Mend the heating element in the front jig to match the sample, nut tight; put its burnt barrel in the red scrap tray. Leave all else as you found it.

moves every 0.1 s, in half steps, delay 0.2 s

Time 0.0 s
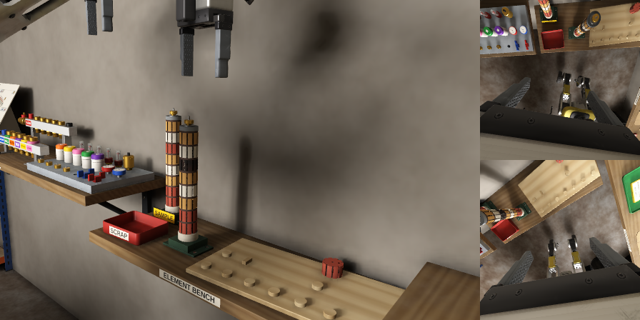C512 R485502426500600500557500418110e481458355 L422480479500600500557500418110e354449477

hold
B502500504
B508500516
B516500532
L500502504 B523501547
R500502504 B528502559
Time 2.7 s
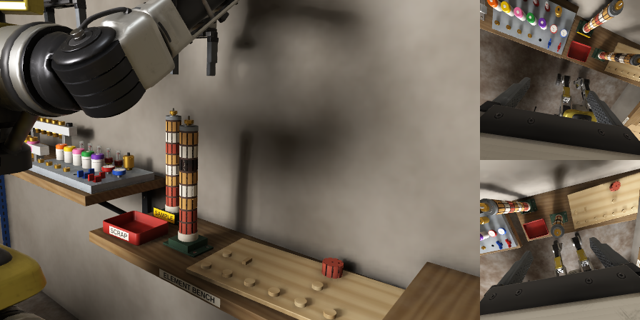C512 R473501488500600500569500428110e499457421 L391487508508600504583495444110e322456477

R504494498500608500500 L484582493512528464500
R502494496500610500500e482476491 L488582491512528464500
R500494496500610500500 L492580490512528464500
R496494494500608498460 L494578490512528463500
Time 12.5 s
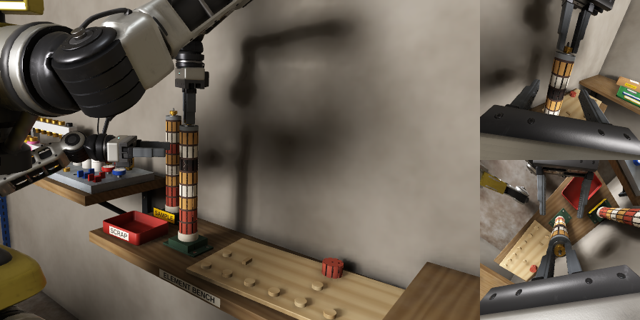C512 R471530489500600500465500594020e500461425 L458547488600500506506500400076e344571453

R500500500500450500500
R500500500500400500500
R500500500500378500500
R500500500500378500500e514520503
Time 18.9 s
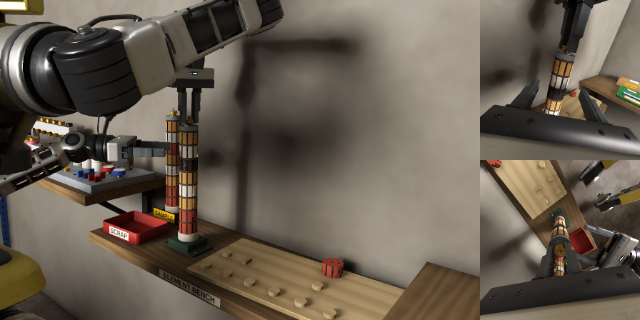C512 R471530489500600500432500427021e507473427 L458547488600500506506500400076e344571453

R500500500500378500500
R500500500500378500500
R500500500500378500500e504512502
R500500500500378500500
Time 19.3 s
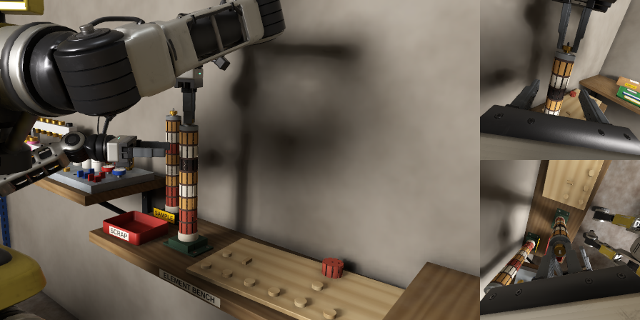C512 R471530489500600500514500401021e508477428 L458547488600500506506500400076e344571453

R500500500500378500500
R500500500500378500500
R500500500500378500500
R500500500500380500500e500508504
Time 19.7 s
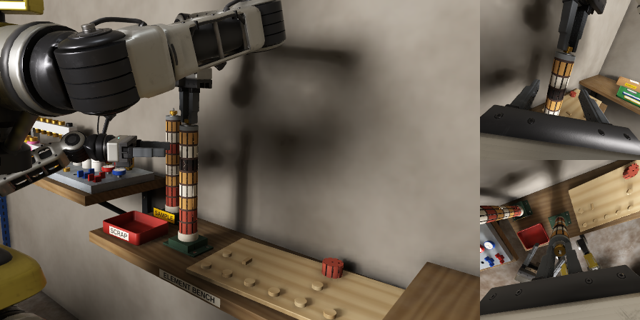C512 R471530489500600500586500449021e509481428 L458547488600500506506500400076e344571453

R500500500500402500500
R500500500500428500500
R500500500500460500500
hold
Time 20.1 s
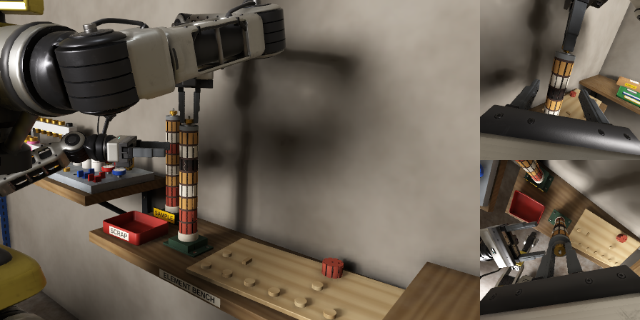C512 R471530489500600500597500524021e509482429 L458547488600500506506500400076e344571453

hold
hold
R500500500500500500510
R500500500500500500509
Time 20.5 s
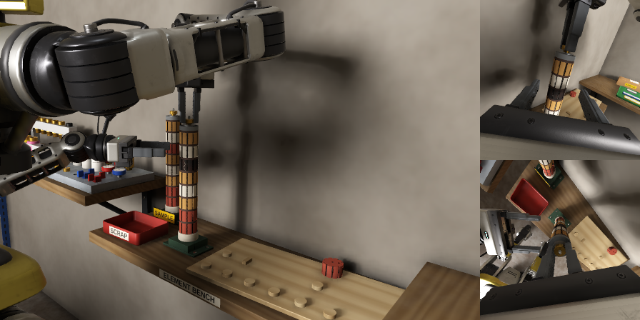C512 R471530489500600500594500535021e509483429 L458547488600500506506500400076e344571453

hold
hold
R500500500500528500500
R500500500500576500500
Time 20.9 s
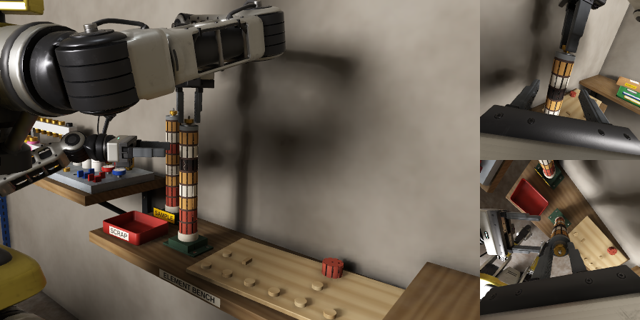C512 R471530489500600500594500535030e509483429 L458547488600500506506500400076e344571453

R500500500500608500500
R498500500500620500500e496482496
R498500500500622500500
R500500500500622500500
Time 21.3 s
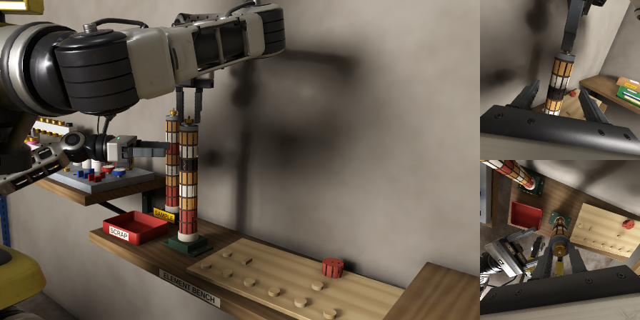C512 R471530489500600500590500457030e509481428 L458547488600500506506500400076e344571453

R502500500500622500500
R502500500500622500500
R500498500500622500500e494478496
R500500500502622500500
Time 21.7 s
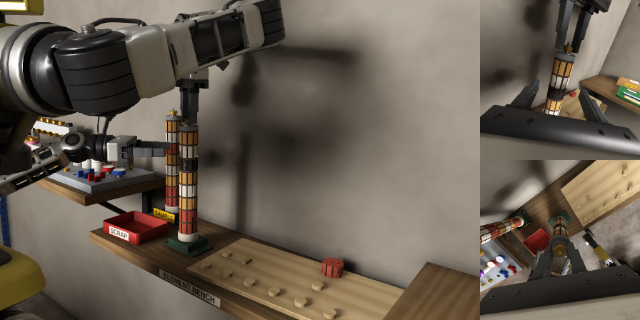C512 R471530489500600500534500406030e508478428 L458547488600500506506500400076e344571453

R498500500502622500500
R500500500500622500500
R500500500500622500500e490476496
R500500500500624500500
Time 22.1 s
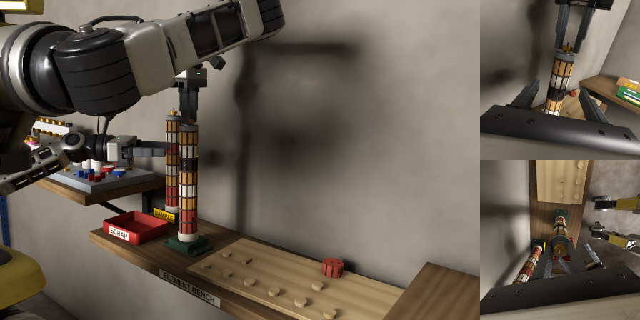C512 R471530489500600500448500415030e507474427 L458547488600500505505500400076e344571453

R498500500500622500500
R500500500500622500500
R500500500500622500500
R500500500500622500500e486474495
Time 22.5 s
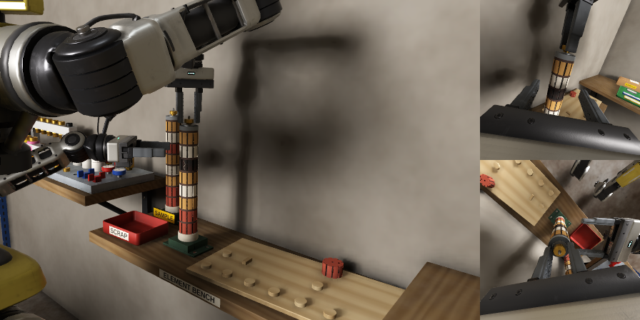C512 R471530489500600500401500488030e505469426 L458547488600500506506500400076e344571453

R500500500500622500500
R500498500502622500500
R500500500500622500500
R500500500500622500500
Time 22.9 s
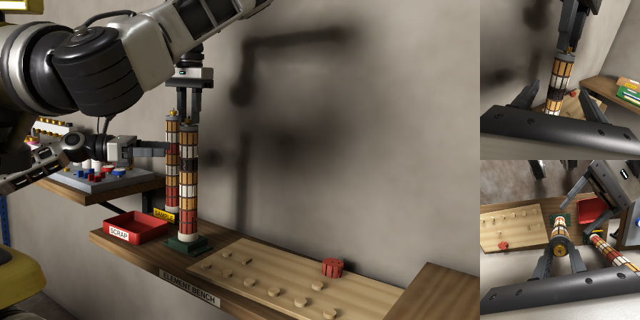C512 R471530489500600500428500570030e502464425 L458547488600500505505500400076e344571453

R500500500500622500500e476470497
R500500500500622500500
R500500500500602500500
R500500500500566500500
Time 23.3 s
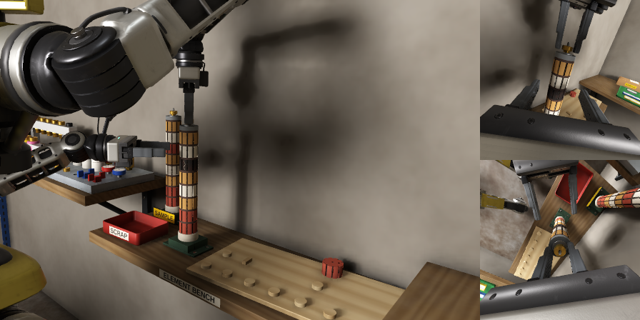C512 R471530490500600500520500598030e498458424 L458547488600500505505500400076e344571453

R500500500500534500470
R500500500500514500500
hold
hold
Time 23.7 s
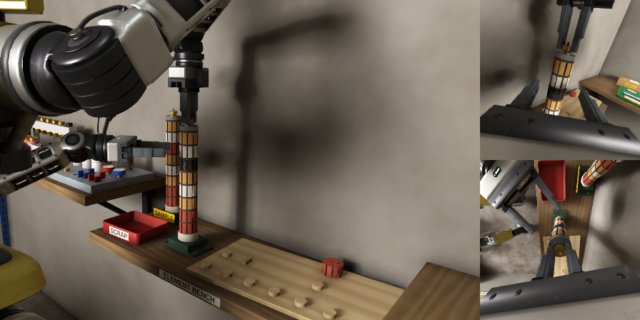C512 R471530489500600500542500591021e496456424 L458547488600500506506500400076e344571453

R500500500500472500500
R500500500500424500500
R500500500500390500500
R500500500500380500500
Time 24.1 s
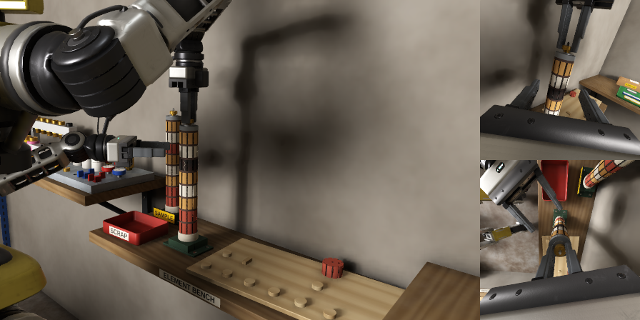C512 R471530489500600500507500600021e497458424 L458547488600500506506500400076e344571453

R500500500500378500500
R500500500500378500500e516522503
R500500500500378500500
R500500500500378500500
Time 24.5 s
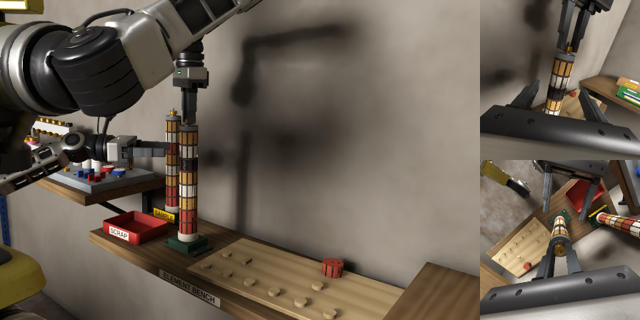C512 R471530489500600500435500576021e502463425 L458547488600500506506500400076e344571453

R500500500500378500500
R500500500500378500500
R500500500500378500500
R500500500500378500500e506516504
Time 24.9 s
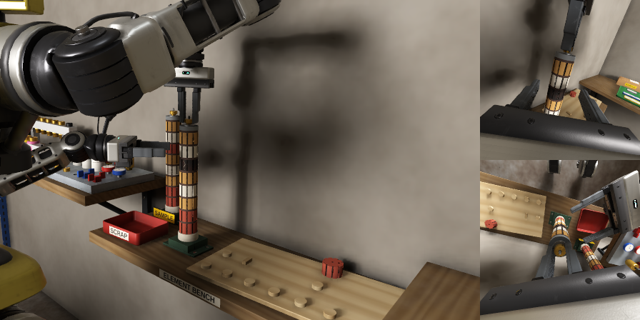C512 R471530489500600500400500497021e505469426 L458547488600500506506500400076e344571453

R500500500500378500500
R500500500500378500500
R500500500500378500500
R500500500500378500500
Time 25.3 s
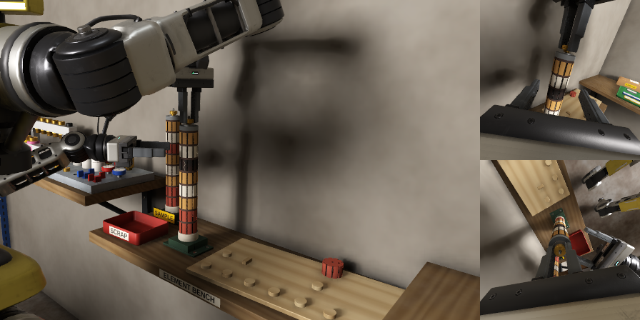C512 R471530489500600500440500420021e507473427 L458547488600500506506500400076e344571453

R500500500500378500500e504514504
R500500500500378500500
R498500500500376500500
R500500500500376500500
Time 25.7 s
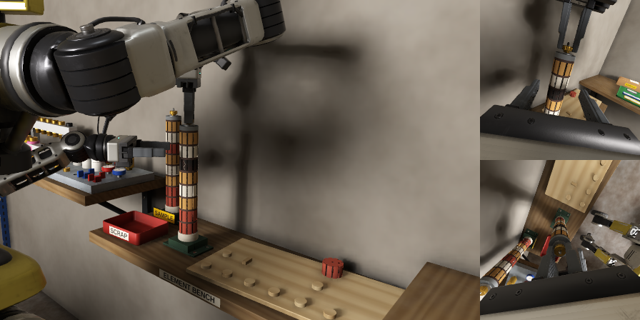C512 R471530489500600500525500403021e508477428 L458547488600500506506500400076e344571453

R500500500500378500500
R500500500500378500500e502510502
R500500500500378500500
R500500500500378500500
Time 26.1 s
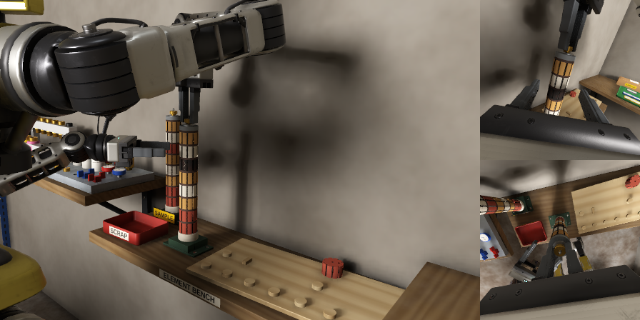C512 R471530489500600500595500470021e509481428 L458547488600500506506500400076e344571453

R500500500500398500500
R500500500500432500500
R500500500500466500500
R500500500500488500500
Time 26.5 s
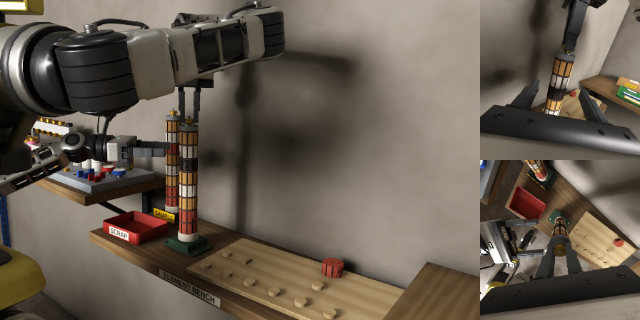C512 R471530489500600500595500530021e509483429 L458547488600500506506500400076e344571453

hold
hold
R500500500500500500510
R500500500500500500509
hold
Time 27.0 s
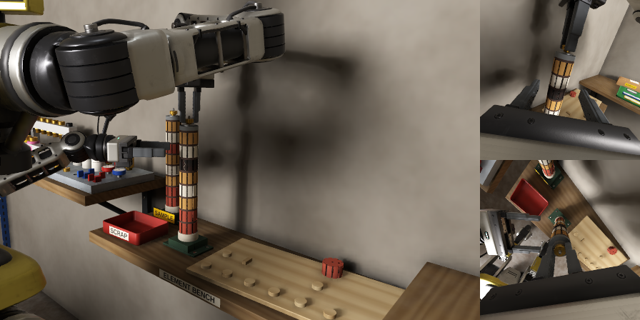C512 R471530489500600500594500535021e509483429 L458547488600500506506500400076e344571453

hold
R500500500500526500500
R500500500500574500500e498486496
R500500500500610500500
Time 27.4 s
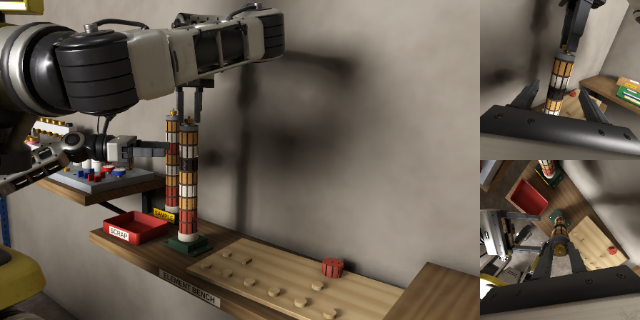C512 R471530489500600500596500528030e509483429 L458547488600500506506500400076e344571453

R498498500500620500500
R500500500500622500500
R500500500500622500500
R500500500500622500500e498480492
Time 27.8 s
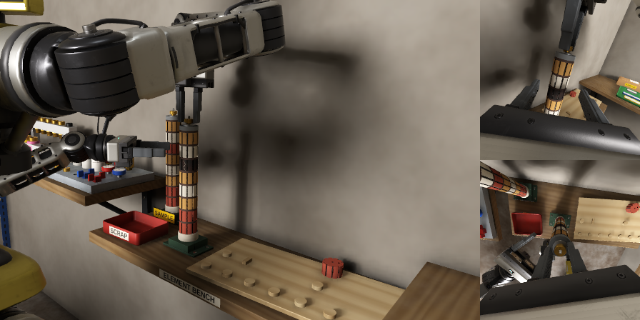C512 R471530489500600500585500448030e509480428 L458547488600500506506500400076e344571453

R500500500502622500500
R500500500500622500500
R500500500500622500500
R500500500500622500500
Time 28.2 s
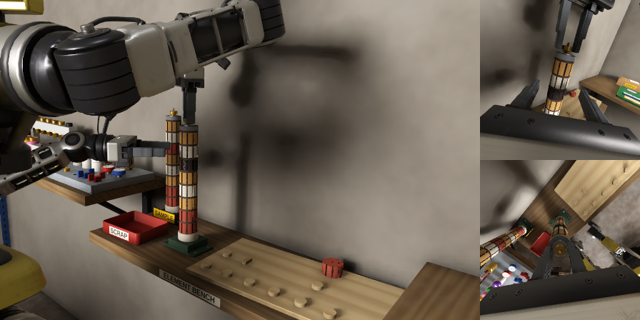C512 R471530489500600500512500401030e508477428 L458547488600500505505500400076e344571453

R500500500500622500500e494478494
R500500500500622500500
R500498500500624500500
R500500500500622500500
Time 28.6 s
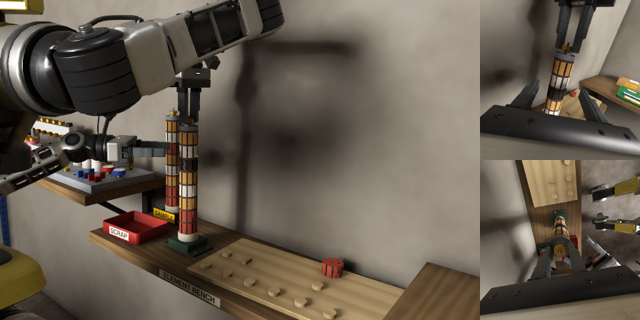C512 R471530489500600500430500428030e507472427 L458547488600500505505500400076e344571453

R500500500500622500500e488476493
R498500500500622500500
R500498500500622500500
R500500500500622500500
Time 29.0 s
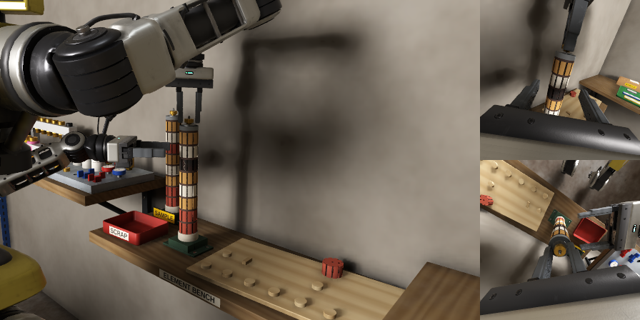C512 R471530489500600500401500510030e504468426 L458547488600500506506500400076e344571453

R500500500500622500500
R500500500500622500500e482470495
R500500500500622500500
R500500500500622500500
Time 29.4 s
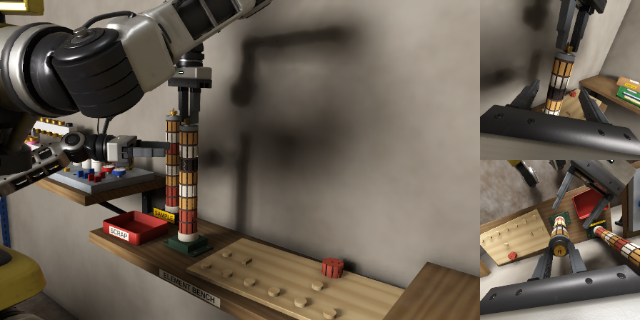C512 R471530490500600500446500584030e501463425 L458547488600500506506500400076e344571453

R500500498500622500500
R500500500500602500500
R500500500500566500500
R500500500498534500470
